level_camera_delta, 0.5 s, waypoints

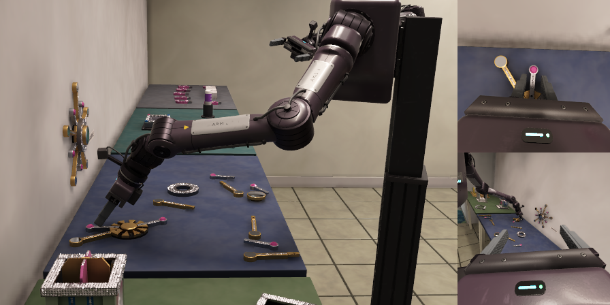R 207 141 1905, -65 7 -75, -71 -39 58, 110. L -298 504 1187, -56 83 0, 0 0 100, 30. Base. Camera 539, 1 27 96, 100 -3 0

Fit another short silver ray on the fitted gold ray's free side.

R501500500500500500500 L550456570500503498500 B500500500
